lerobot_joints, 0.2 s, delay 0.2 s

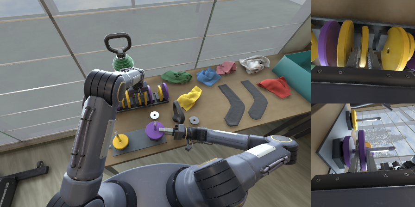R joints 78 83 44 116 15 36 -55, 356 -96 73, 26 97 -1, 1 1 100, 14. L joints -34 67 -25 67 -2 44 29, 621 5 93, 24 2 -97, -9 100 0, 22. Torso joints 531. Base. Camera 47 -14 756, 59 -10 -80, -16 -99 0
{"right_j1.pos": 78.1, "right_j2.pos": 82.6, "right_j3.pos": 43.9, "right_j4.pos": 116.2, "right_j5.pos": 15.2, "right_j6.pos": 36.2, "right_j7.pos": -54.8, "right_grip.pos": 13, "left_j1.pos": -33.8, "left_j2.pos": 67.2, "left_j3.pos": -25.3, "left_j4.pos": 66.6, "left_j5.pos": -2.2, "left_j6.pos": 43.6, "left_j7.pos": 28.6, "left_grip.pos": 20, "t1.pos": 530.9, "forward.pos": 0.0, "left.pos": 0.0, "turn_left.pos": 0.0}

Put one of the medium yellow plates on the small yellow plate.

{"right_j1.pos": 78.3, "right_j2.pos": 83.3, "right_j3.pos": 43.8, "right_j4.pos": 115.7, "right_j5.pos": 15.2, "right_j6.pos": 37.1, "right_j7.pos": -55.0, "right_grip.pos": 0, "left_j1.pos": -33.8, "left_j2.pos": 67.2, "left_j3.pos": -25.3, "left_j4.pos": 66.6, "left_j5.pos": -2.2, "left_j6.pos": 43.6, "left_j7.pos": 28.6, "left_grip.pos": 20, "t1.pos": 531.2, "forward.pos": 0.1, "left.pos": 0.0, "turn_left.pos": 0.0}
